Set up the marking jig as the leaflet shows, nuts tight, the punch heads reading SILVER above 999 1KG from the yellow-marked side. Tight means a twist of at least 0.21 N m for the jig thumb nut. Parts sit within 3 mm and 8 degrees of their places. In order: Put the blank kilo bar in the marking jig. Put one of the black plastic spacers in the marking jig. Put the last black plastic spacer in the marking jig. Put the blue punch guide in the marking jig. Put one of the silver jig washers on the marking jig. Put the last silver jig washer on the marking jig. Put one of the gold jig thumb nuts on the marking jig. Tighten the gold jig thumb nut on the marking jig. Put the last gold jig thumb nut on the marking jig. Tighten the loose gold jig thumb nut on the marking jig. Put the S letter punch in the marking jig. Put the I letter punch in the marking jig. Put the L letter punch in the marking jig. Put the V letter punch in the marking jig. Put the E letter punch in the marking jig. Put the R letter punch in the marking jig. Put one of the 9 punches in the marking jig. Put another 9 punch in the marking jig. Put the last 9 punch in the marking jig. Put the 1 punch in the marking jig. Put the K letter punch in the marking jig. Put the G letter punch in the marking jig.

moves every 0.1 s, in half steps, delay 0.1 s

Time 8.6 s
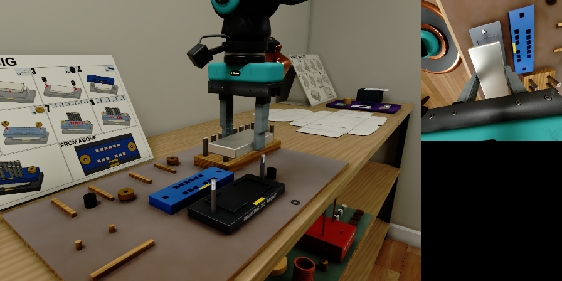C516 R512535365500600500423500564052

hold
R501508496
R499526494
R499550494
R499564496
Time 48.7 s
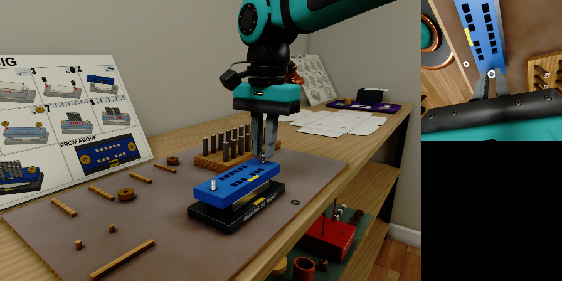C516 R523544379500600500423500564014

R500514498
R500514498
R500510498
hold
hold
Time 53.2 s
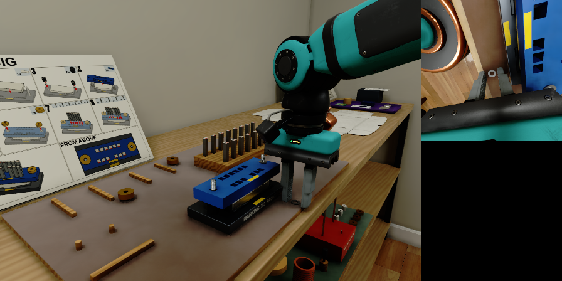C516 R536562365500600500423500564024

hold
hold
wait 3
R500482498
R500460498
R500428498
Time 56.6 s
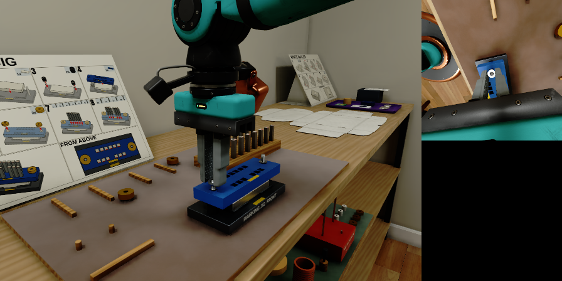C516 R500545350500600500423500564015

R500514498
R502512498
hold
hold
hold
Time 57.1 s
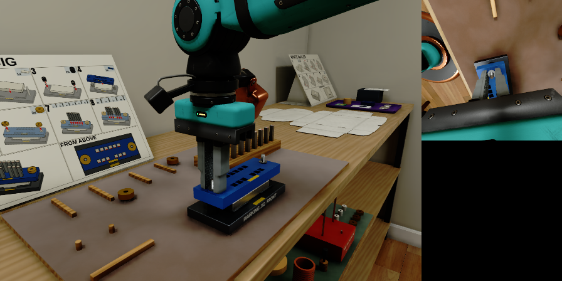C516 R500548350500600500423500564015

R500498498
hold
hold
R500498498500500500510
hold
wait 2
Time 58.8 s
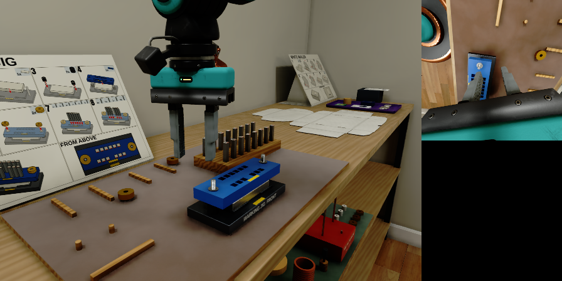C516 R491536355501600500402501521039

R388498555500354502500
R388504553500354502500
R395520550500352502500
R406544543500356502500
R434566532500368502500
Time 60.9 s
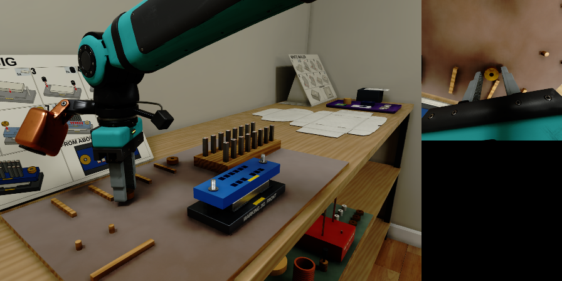C516 R460560370500600500493500400039

hold
hold
R500498498500500500461
hold
hold
R502496500
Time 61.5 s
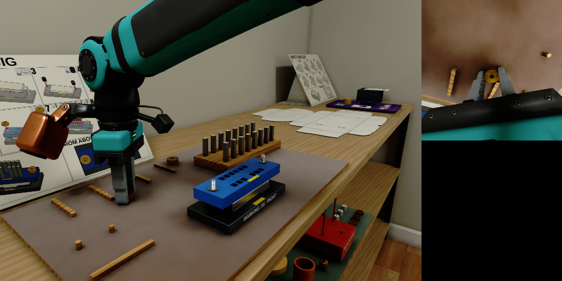C516 R460561370500600500493500400027

hold
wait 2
R502476498502498500500
R500454498502488500500
R500420498500458500500
R505396497500424500500
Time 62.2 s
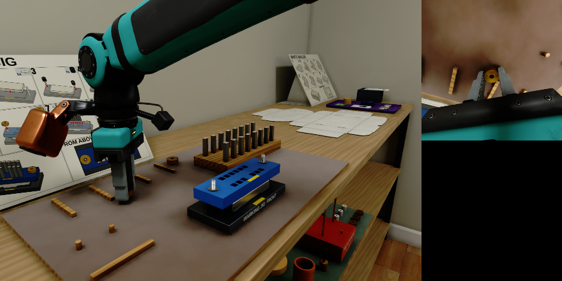C516 R460558370500600500494500400027

R520380489500392500500
R542380479500374500500
R575406464500364500500
R601440450500362498500
R623470441500362498500
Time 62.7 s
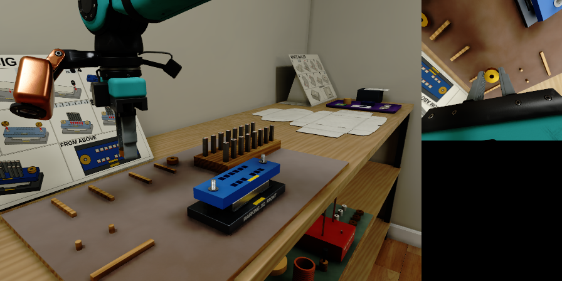C516 R465538367499600501558501418027

R632488437500362498500
R632496437500364498500
R626502438500370498500
R608514447500384498500
R584528457500400498500
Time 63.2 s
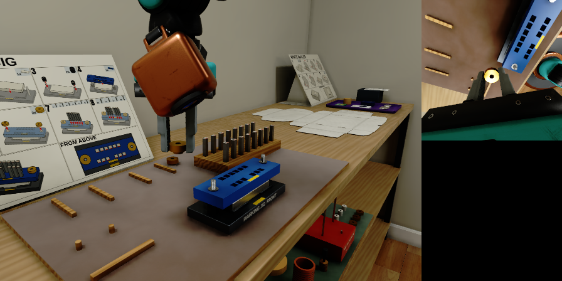C516 R489534356499600501600501498027

R553540472501424496500
R529542484501448496500
R513530494500472498500
hold
R504504499500496500500
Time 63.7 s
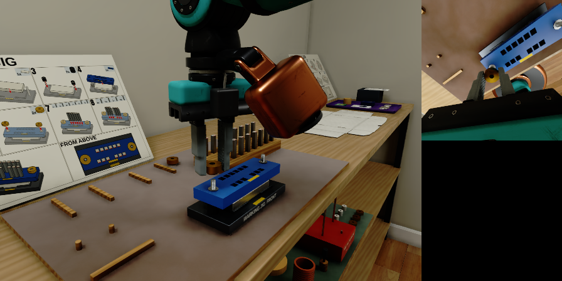C516 R500541350500600500588500548027

R502500498
hold
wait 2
R502500498
R502504498
R502506498
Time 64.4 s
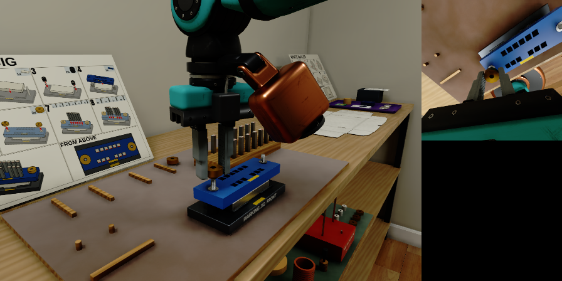C516 R500542350500600500587500550027

R500508498
R500510500
R500510500
R502512500
R502510498
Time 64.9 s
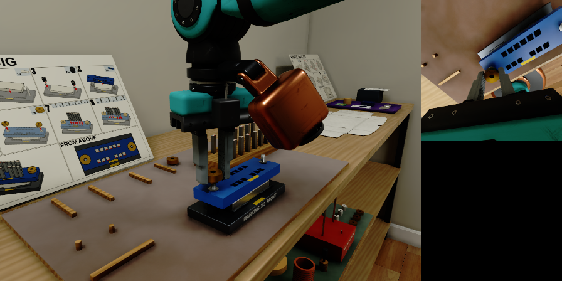C516 R500544350500600500587500549027

hold
hold
hold
R502500498500544500500
R502500498500588500500
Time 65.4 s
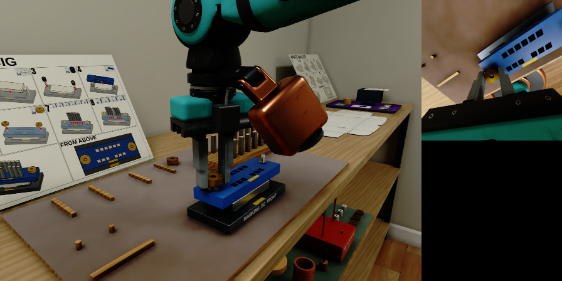C516 R500545350500600500587500549027

R502500498500628500500
R502500498500642500500
R502500498500646502500
R502500498500648502500
R502500498500648502500
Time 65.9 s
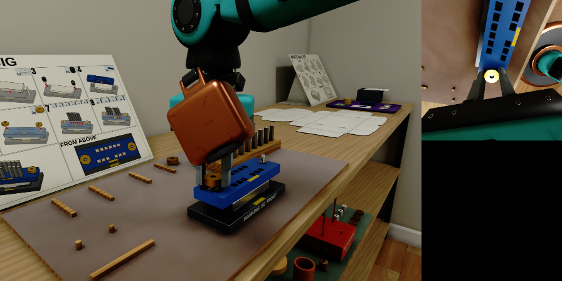C516 R500545350500600500595500468027

R502500498500648502500
R502500498500648502500
R500500498500648502500
R500500498500648500500
R500500498500648500500
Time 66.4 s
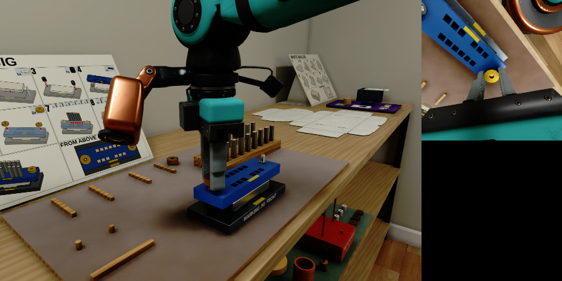C516 R500545350500600500523500403027

R502500498500646500500
R502500498500646500500
R502500498500646500500
R502500498500648500500
R500500498500648500500
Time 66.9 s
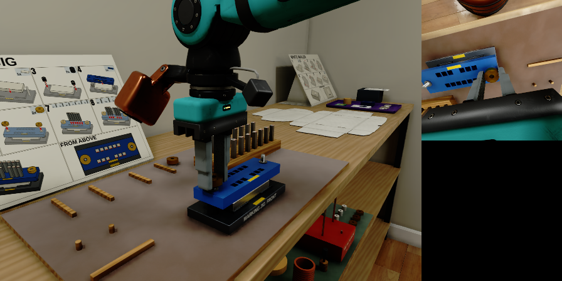C516 R500545350500600500430500428027

R500500498500648500500
R500500498500648500500
R500500498500648500500
R500500498500646500500
R500500498500646500500
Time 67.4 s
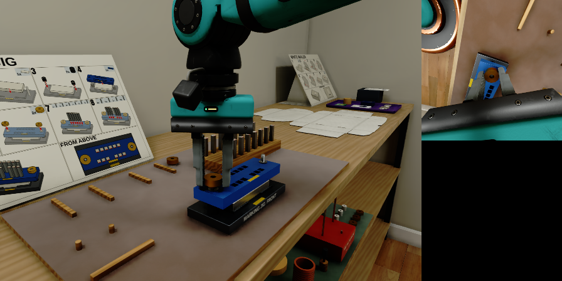C516 R500545350500600500402500521027

R500500498500646500500
R500500498500648500500
R502500498500648500500
R502500498500648500500
R502500498500646500500
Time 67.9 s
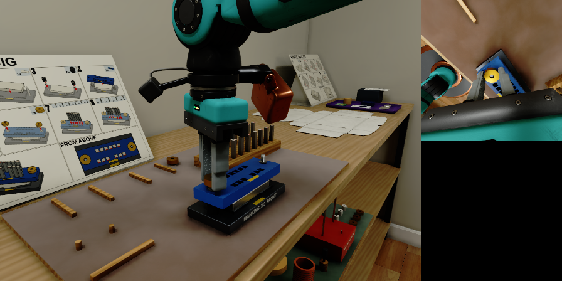C516 R500545350500600500465500594027

R500500498500646500500
R500500498500626500500
R500500498500586500500
hold
hold
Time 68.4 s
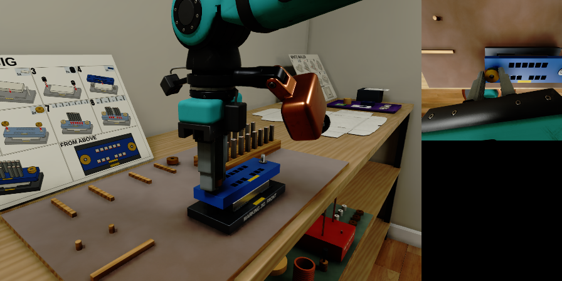C516 R500546350500600501547499588027

hold
hold
R502500498500500500510
R502500498500500500508
hold
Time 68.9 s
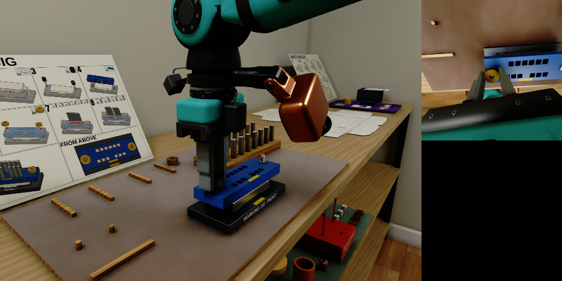C516 R500546350500600500550500586037

hold
R500498498500494500500
R500498500500458500500
R500498500500414500500
R502498500500378500500
R502498498500360500500
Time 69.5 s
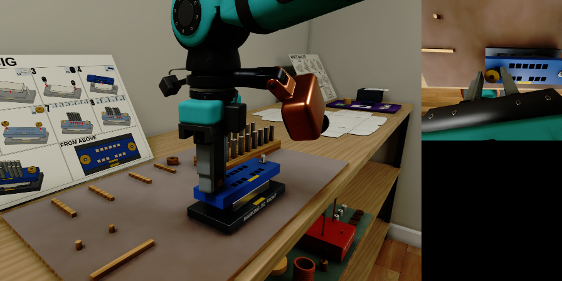C516 R500546350500600500535500594035

R502498498500354500500
R500498498500352500500
R500498498500352500500
R500496498502354500500
R502496498502354502500
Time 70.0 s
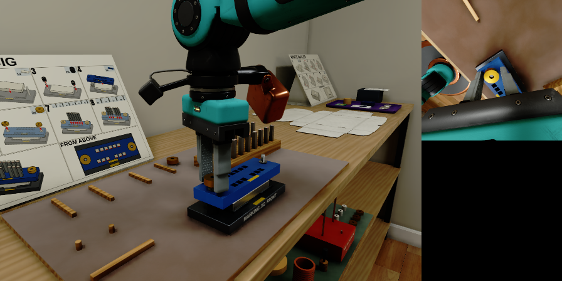C516 R500546351500600500442501582035

R502496498502354502500
R502498498500352500500
R500498498500352500500
R500498498500352500500
R502498498500354502500
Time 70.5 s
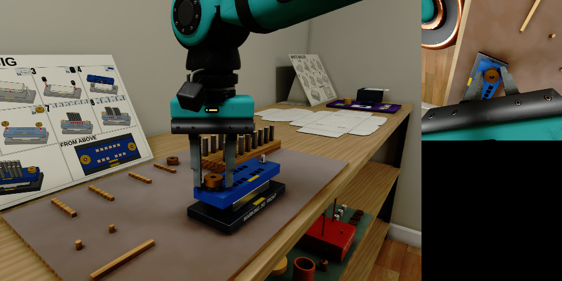C516 R500546350501600500400501495035

R502498498500354502500
R502498500500354502500
R502498500500352500500
R502498500500352500500
R502498498500352500500
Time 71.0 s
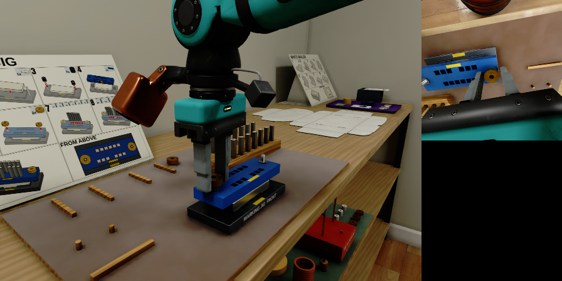C516 R500546350500600500451500413035

R500498498500352500500
R500498498500354500500
R500498498500354500500
R502498498500354500500
R502498498500352500500
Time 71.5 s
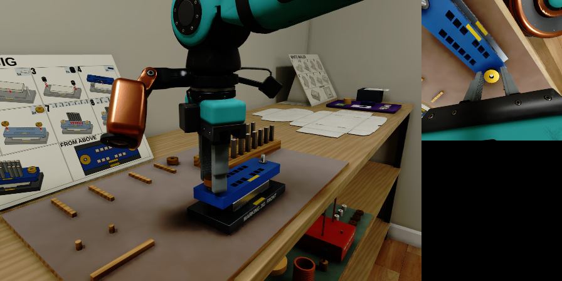C516 R500546350500600501547501412035

R502498500500352500500
R500498500500352498500
R500498500500352498500
R500498498500354498500
R502498498500370498500
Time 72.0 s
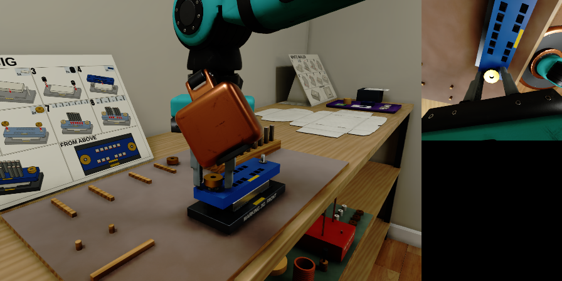C516 R500546350499600501600501493035

R502498498500412500500
R502498498500454500500
R500498498500484500500
hold
hold
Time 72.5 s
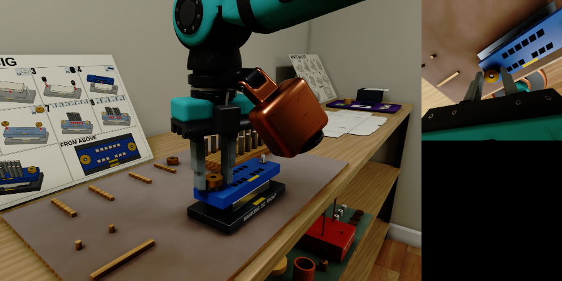C516 R500546350499600500587500550035

R502498500500500500465
hold
hold
hold
R500498498500504500500
R500498498500536500500
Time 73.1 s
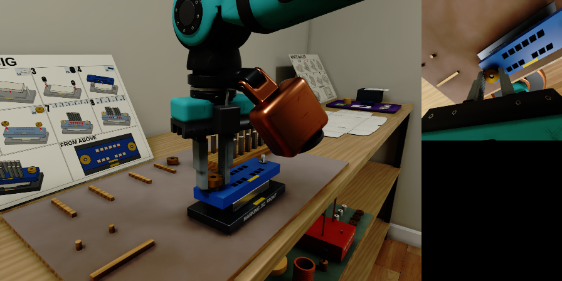C516 R500546350500600500586500550027

R500498498500580500500
R502498498500618500500
R502498498500638500500
R502498498500644500500
R502498498500648500500
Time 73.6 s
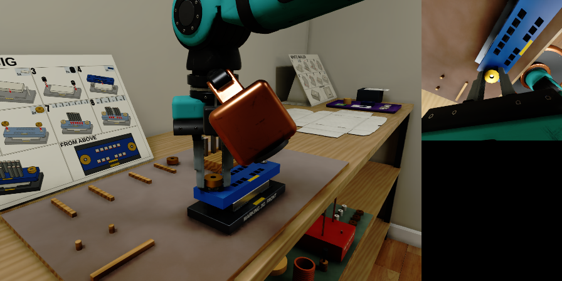C516 R500546350500600500600500501027

R502498498500648500500
R500498498500648500500
R500498498500646502500
R500498498500646502500
R502498498500648502500
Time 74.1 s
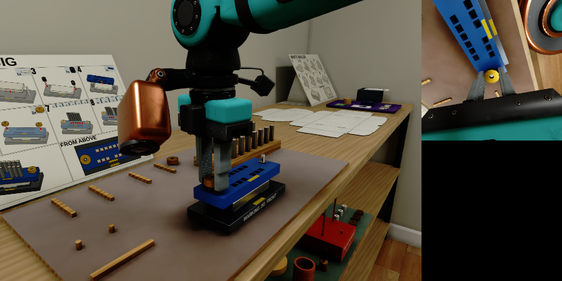C516 R500546350500600500555500416027

R502498498500648502500
R502498498500648502500
R502498498500648500500
R502498498500648500500
R502498498500646500500
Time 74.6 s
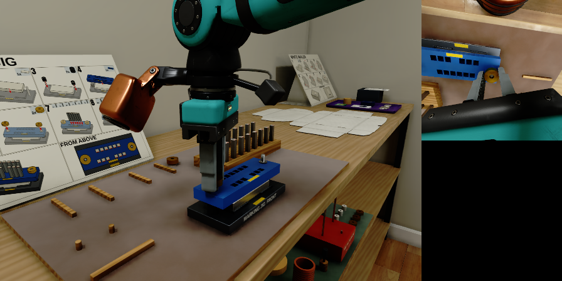C516 R500546350500600500458500409027

R502498498500646500500
R502498498500646500500
R502498498500648500500
R502498498500648500500
R502498498500648500500
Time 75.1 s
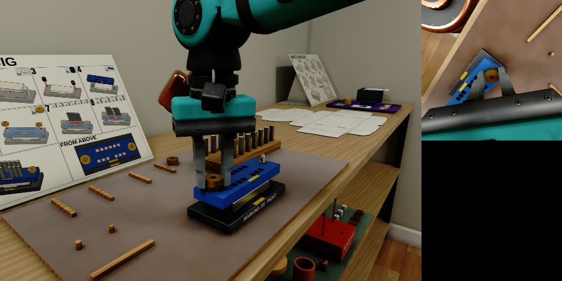C516 R500546350500600500401500486027

R502498498500648500500
R502498498500648500500
R500498498500648500500
R500498498500646500500
R500498498500646500500
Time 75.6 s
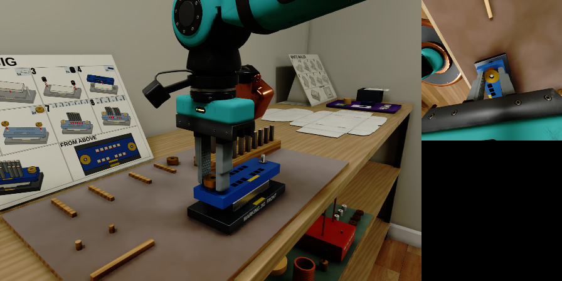C516 R500546350500600500436500577027

R502498498500646500500
R502498498500648500500
R502498498500634500500
R500498498500594500500
hold
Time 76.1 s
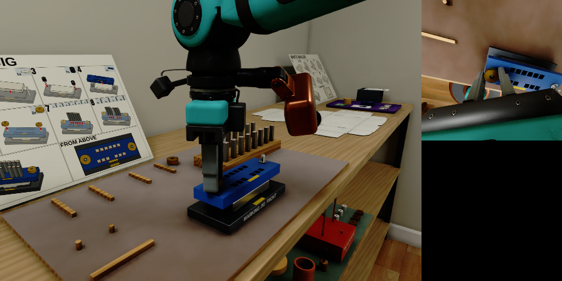C516 R500546350500600500530499596027

hold
R500498498500506502500
hold
hold
R502498498500500500510
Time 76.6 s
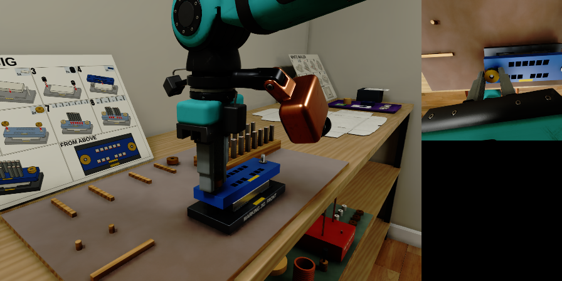C516 R500546350500600500550500587027

R500498498500500500508
hold
hold
R502498500500498500500
R502498498500468500500
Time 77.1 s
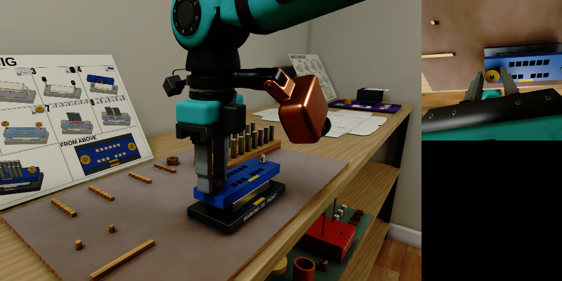C516 R500546350500600500550500587035

R502498498500424500500
R502498498500384500500
R502498498500362500500
R502498500500356500500
R500498498500354500500
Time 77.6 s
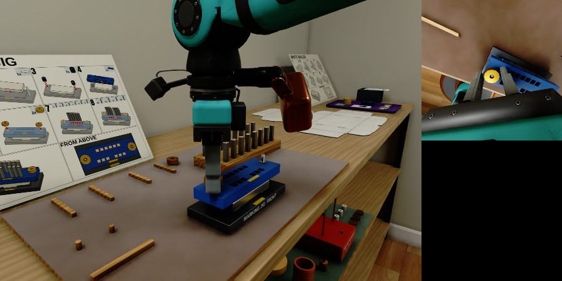C516 R500546350500600500493500600035

R500498498502352500500
R500498498502352500500
R502498498502352502500
R502498500500352500500
R502498500500354500500
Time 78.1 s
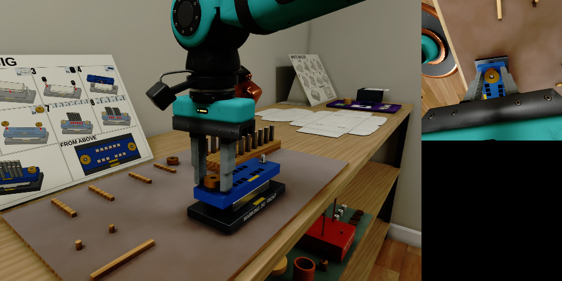C516 R500546350500600500412500547035

R502498498500354500500
R500498498500354502500
R502498498500352502500
R500498498500352502500
R502498500500352500500
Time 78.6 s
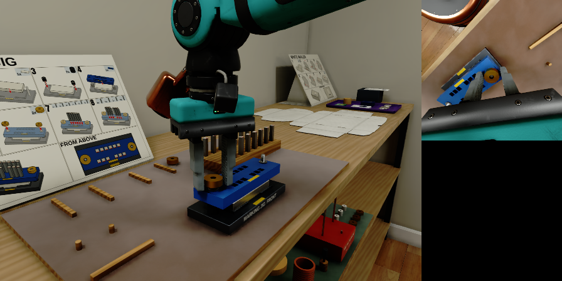C516 R500546350500600500413500451035

R502498498500352500500
R502498500500354500500
R502498498500354502500
R500498498500354502500
R500498498500352500500
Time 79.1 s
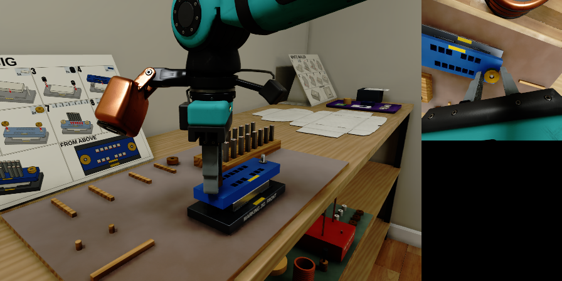C516 R500546350500600500495500400035

R500498498500352500500
R502498500500352500500
R502498500500354500500
R502498500500354500500
R500498498500352498500
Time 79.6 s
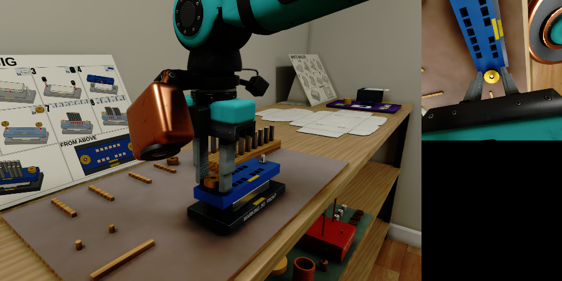C516 R500546351499600500582501442035

R500498498500352498500
R500498498500352498500
R502498498500364498500
R502498498500402500500
hold
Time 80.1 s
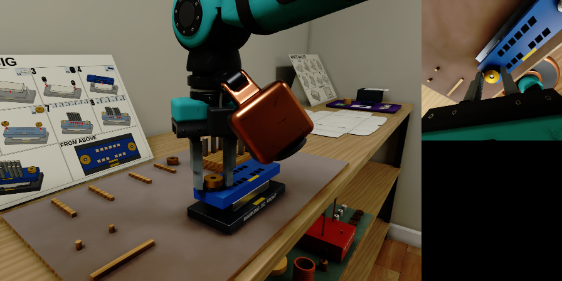C516 R500546350500600500593500536035

R500498498500480500500
hold
hold
R502498500500500500465
hold
